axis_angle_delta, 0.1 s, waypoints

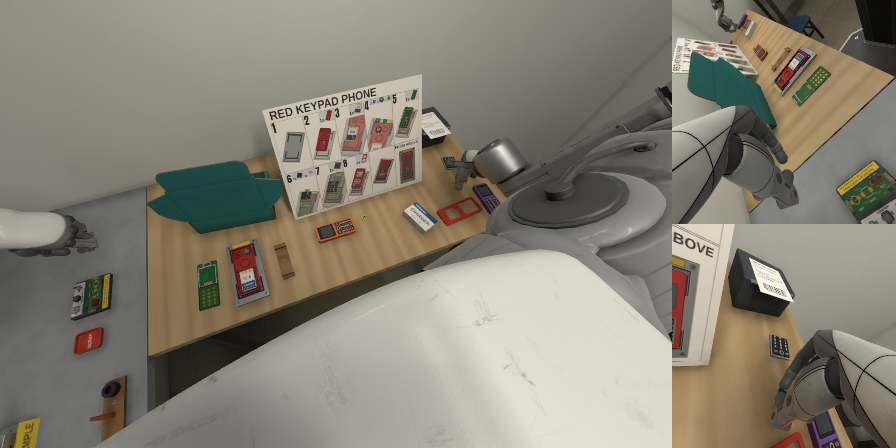R 367 -599 836, 0 -1 -100, 65 -76 0, 0, tips 18 39 122, 19 61 124, 7 47 74, -11 45 65. L 562 337 958, 29 19 -94, 16 96 24, 2, tips 17 -37 122, 19 -64 124, 7 -47 81, -11 -43 71. Base. Head -29 60. Camera 112 -33 1444, 43 -24 -87, -48 -87 0

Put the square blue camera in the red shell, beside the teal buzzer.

right position: 1.0 6.5 2.4; rotation: 0.02 -0.01 1.00 19.5; gripper: 0.0; thumb: 0.0 0.4 -0.1; index: 0.0 -0.3 -0.1; middle: 0.0 0.0 0.1; ring: 0.0 -0.1 0.1
left position: 0.0 0.1 0.0; rotation: 0.19 0.98 0.01 0.4; gripper: 0.2; thumb: 0.0 -0.1 0.0; index: 0.0 0.0 0.0; middle: 0.0 0.0 0.0; ring: 0.0 0.0 0.0
head: 0.2 -0.1
